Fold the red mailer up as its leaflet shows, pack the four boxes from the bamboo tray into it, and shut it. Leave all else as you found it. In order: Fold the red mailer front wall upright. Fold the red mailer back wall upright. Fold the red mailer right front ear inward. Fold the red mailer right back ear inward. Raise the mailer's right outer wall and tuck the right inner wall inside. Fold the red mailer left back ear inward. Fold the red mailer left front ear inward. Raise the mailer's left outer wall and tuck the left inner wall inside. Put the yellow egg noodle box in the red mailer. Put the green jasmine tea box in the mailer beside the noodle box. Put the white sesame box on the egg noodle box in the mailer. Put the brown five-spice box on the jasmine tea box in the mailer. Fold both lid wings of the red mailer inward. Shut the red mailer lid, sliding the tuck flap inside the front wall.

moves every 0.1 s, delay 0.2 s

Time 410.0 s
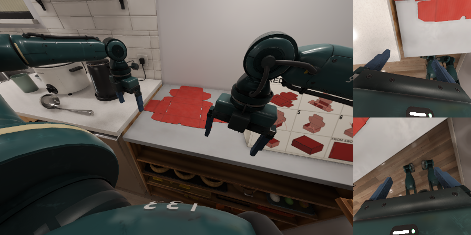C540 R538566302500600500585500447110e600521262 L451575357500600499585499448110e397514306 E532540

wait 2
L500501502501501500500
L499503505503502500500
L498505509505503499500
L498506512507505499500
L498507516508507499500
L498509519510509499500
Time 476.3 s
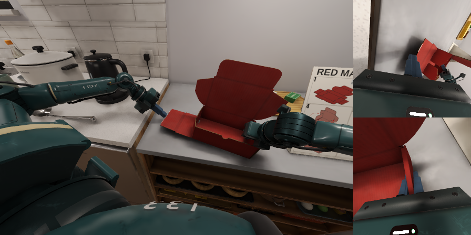C540 R576592328513581558592512463009e618528245 L488588356567574497574433497000e394541310 E532540

R499505501503500501500 L521498492500504496500
R499505501502500498500 L522495491500505496500
R498505501500500494500 L519493493499504495500
R498505501498500491500 L515493495499504496500
R498505501498500489500 L512493496499504496500
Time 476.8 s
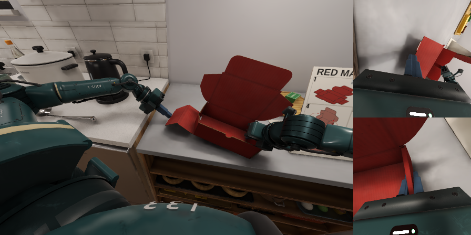C540 R576592328509580559591517463009e620530242 L495587354571570494570429493000e396541312 E532540

R498505501498500490500 L511492496500504497500
R498506501499500492500e494500509 L516483493501507503500e512492513
R499506501500499495500e494500508 L523473490502511510514
R499506501501499497500e498502504 L529470489503513514500
Re500502501 L532475487504513516525
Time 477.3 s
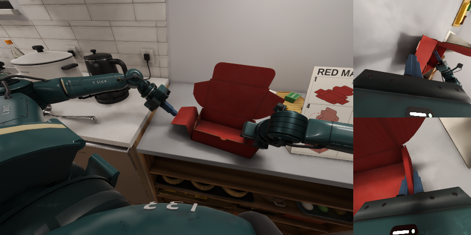C540 R576591328522581554593501462009e616527248 L502580351570571487569429486000e399539316 E532540

L534483486505510517500
L536490486506508517521
L538499484506505517500
L539507484506502517511
L534514485506501518500
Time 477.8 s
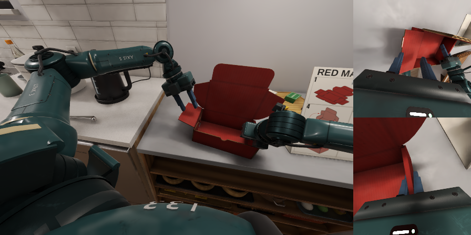C540 R577592328523581554592499462009e616526248 L516570346541590484584456467045e420528331 E532540

L515513495508500520513
R499506501502501500500 L504511499508500519500
L502512500507500517497
L503513499505499511500
L505514498502500504484
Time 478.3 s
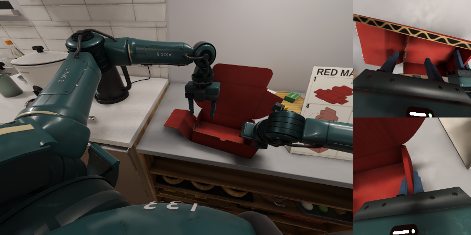C540 R576592328522581554593499463009e615526249 L526576341504600498593496462068e449517337 E532540

L505514498
L505514499500500499491
L504513499
L501512500500500501494
L499515502502500507500
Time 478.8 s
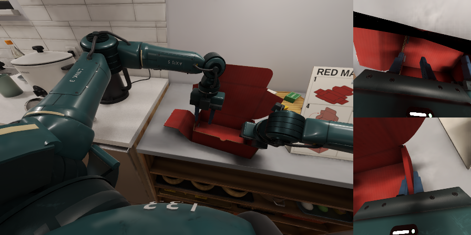C540 R576592328522581554593500463009e615526249 L528582340500600500593500463044e453518338 E532540

L497520503504500513492
L494522504506500515500
L491525505505501515487
L490522505502501510500
L492521504499500503478
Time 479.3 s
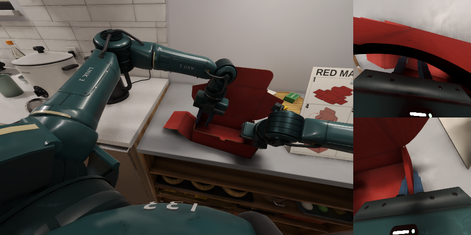C540 R576592329522581554593500463009e615527249 L527584342482598509591520464027e462517338 E532540

L494520503497500499500
L497521501496500497500
L499520500494501492500
L499518500492501487500
L499517500491501484500
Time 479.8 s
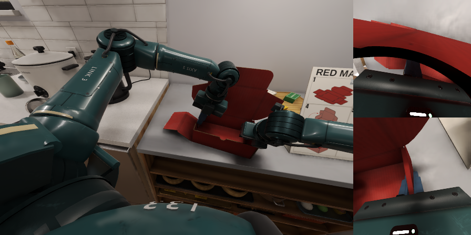C540 R576592329522581554593500463009e615527249 L525585343478597511590525465000e464517337 E532540

L499517500491500485500e470514504
L499516500493500490500e480510502
hold
hold
hold
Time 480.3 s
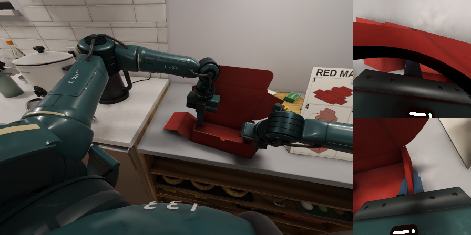C540 R576592329522581554593500463009e615526249 L525585343501600502593500463000e451520339 E532540

L499500500
L498483500
L493468502497500496500
L485462505497497490500
L469473511495493481500
R507508498 L455488517494490474500e415523479
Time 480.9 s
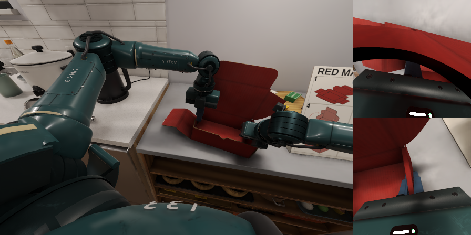C540 R574591328517580557593505464010e616527247 L523579342501600500593499463000e447518337 E532540

L447499521493488472500
L449504520493488472500
R503506500501501499500 L455517520494489475500
R503506500504500504500 L460523519495490477500
R503505500505500507500 L467524516496492481500
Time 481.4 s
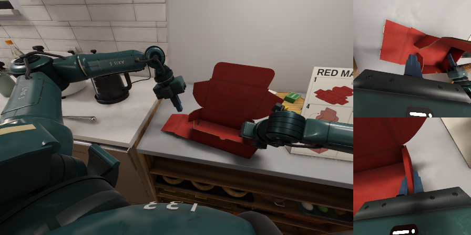C540 R575592328521581555593501463009e615527249 L503575350544590494588456480000e410531325 E532540

R503505500506500509500 L472522514496494484500
R502505500505500508500 L484513509498496491500
R502505500504500506500 L494505504
R502505500503499503500
hold
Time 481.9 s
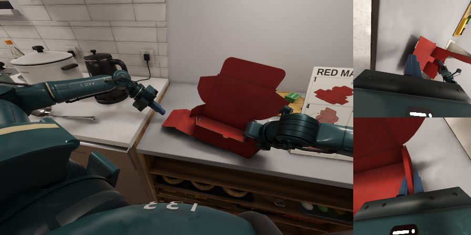C540 R576592328511580559592515462009e619529243 L487585357571571495570429495000e393541308 E532540

hold
R501505501500500496500 L502496504
R500506501499500492500 L505491508499501499500
R500506501498500490500 L515492511499503496500
R501506501498500490500 L527496512499504493500
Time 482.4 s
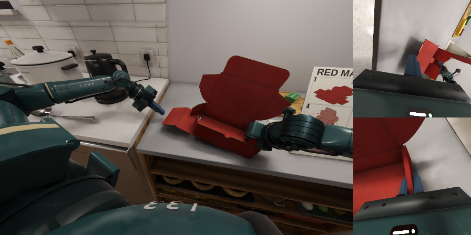C540 R576592328510580559591516463009e620530243 L487585358571571496571429495000e393541309 E532540

R501506500499500492500 L538500512499504491500
R501506500500500494500 L544502512499504491500
L545508508499503492500e528499525
R502506500501500498500 L544512503499501493500e526501522
L541515496500499495500e523502517
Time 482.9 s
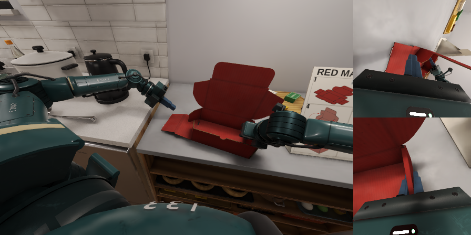C540 R575592328521581555593501462009e615527248 L502583364578562489561421492000e403539320 E532540

L536515489500498496500e517503512
L522511480500490498500
L508505474500482500500
L506499472500483502500
L512498474499489503500
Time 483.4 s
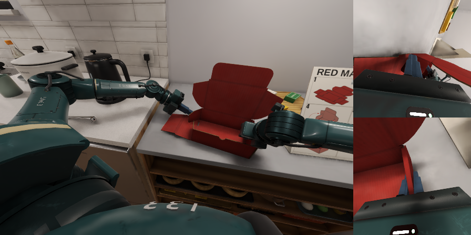C540 R575592328522581554593501462009e615527248 L521590360583555493555416495000e412540327 E532540

L518500479499495506500
L522501483499500509500e526477514
L525501489499502511500e530485516
L525501495498499511500e533493516
R501506500 L522501500498496509500e529494513
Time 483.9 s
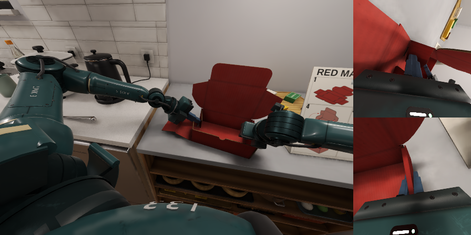C540 R575592328522581554593500462009e615527249 L527589348578562507562422505000e416529328 E532540

L517501503499496506500e522496509
L511501503499498504500e513497505
L505500502e505499502
L492499501500503498500
L474499500501508494500
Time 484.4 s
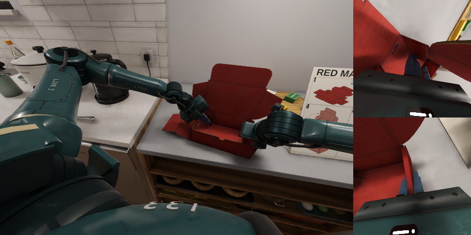C540 R575592328522581554592500462009e615527249 L537590347568573508572431509000e429526334 E532540

L460498502502513496500
L455495506502519504500e465519483
L454489507501520509500e474512485
L449483508499511506500
R501506500502500500500 L444482511499500501500
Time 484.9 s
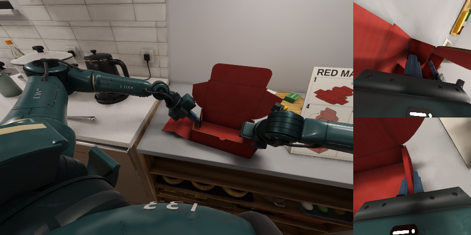C540 R575592328522581554593500462009e615527249 L523588348570572497571430495000e415533328 E532540

R501506500503500502500 L444492515500495498500
R502505500504500506500 L447503517500495497500
R502505500505500509500 L454510516499495497500
R502505500506500509500 L464510514499496497500
R501505500505500508500 L482506508
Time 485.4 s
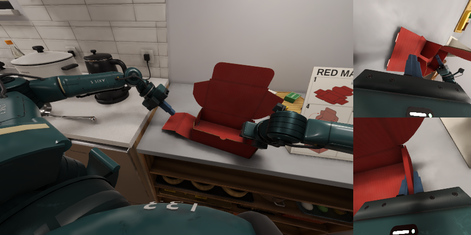C540 R575592328519581556593504462009e616527247 L496583354569572493572431492000e397539313 E532540

R501505500504500506500 L495502503
hold
L500501500
hold
R500505500502500500500
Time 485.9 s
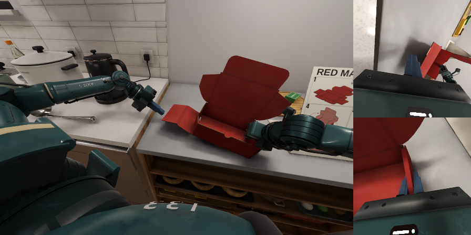C540 R576592328509580560591518463009e620530242 L486585357571570495570429495000e393541308 E532540

hold
hold
L508504498500500499500
L516507494500500498500
L521506492500501498500
L521503492500502498500
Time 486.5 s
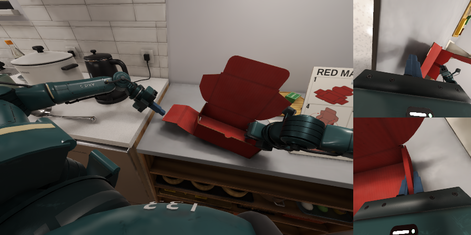C540 R576592328509580560591518463009e620530242 L489587356572570495569428495000e394541309 E532540

R500505500501500498500 L516500493499503498500
R500505501500500496500 L510497494499503498500
R500505501499500493500 L507490496500504498500
R500505500499500492500 L508484497500506499500
R500506500499500492500 L512478497501509503500
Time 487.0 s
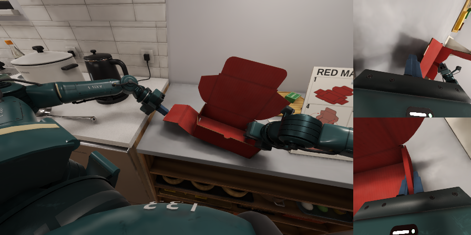C540 R576592328511580559592514463009e620530243 L496586353574567492567426493000e396540312 E532540

R500506500499500492500 L517474494501511506510e519485518
R500506500499500494500 L521475492502511510508e523482522
R500506500500500495500 L522479492503510512513e527482523
L524484491504508513500e530480522
L526487491505507513517
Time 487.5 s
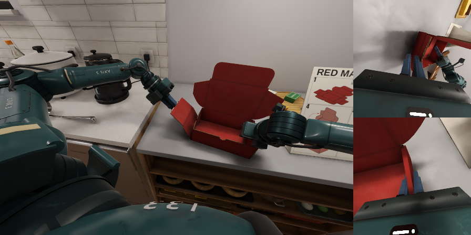C540 R575592328521581555593501462009e616527248 L504575350564575481572433479007e403535320 E532540

L528493489505505513500
L531498488505503514518
L531504488506502516500
L529508488507501518519
L521511491508500520500
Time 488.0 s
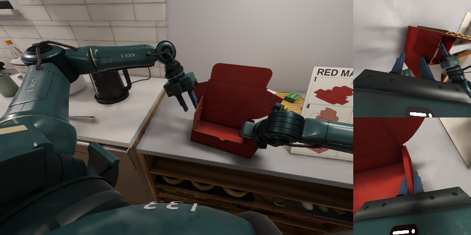C540 R575592328522581554593500462009e615527249 L518570345541590484583456467041e421524330 E532540

L512511495508500521517e546477504
L505512498508500520500e541480501
L502512500507500517500
L500508501504500510500
hold
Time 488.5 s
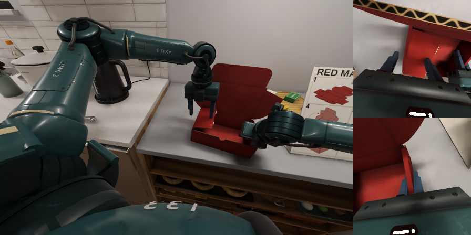C540 R575592328522581554593500462009e615527249 L525575342506600498593494463068e446512335 E532540

hold
L500501500500500500500
L501502500500500500493
L502507499
L504513499500500500486
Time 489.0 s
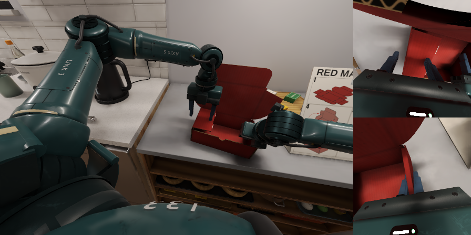C540 R575592328522581554593500462009e615527249 L525577342500600500593500463068e451511335 E532540

L504515498
L504514499500500501491
L502513499
L501513500500500501494
L500515500502500506500
